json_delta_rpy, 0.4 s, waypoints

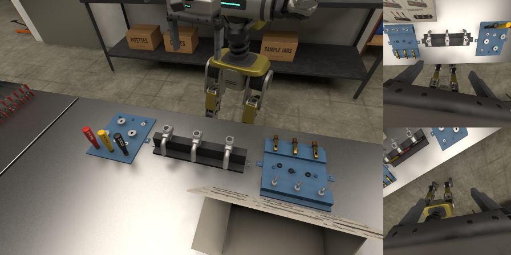R 297 -171 1282, 0 0 -100, 0 -100 0, 110. L 478 75 1243, 0 0 -100, 0 -100 0, 110. Base. Camera 902 349 1498, -55 -41 -73, -53 85 -8

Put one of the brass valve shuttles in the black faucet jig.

{"right": {"position": {"x": -0.8, "y": 0.2, "z": 0.1}, "rotation": {"roll": 0.0, "pitch": -0.1, "yaw": 0.0}}, "left": {"position": {"x": -0.5, "y": -0.2, "z": 0.1}, "rotation": {"roll": 0.1, "pitch": 0.0, "yaw": 0.0}}, "base": {"forward": 43.5, "left": 3.1, "turn_left": 7.5}}
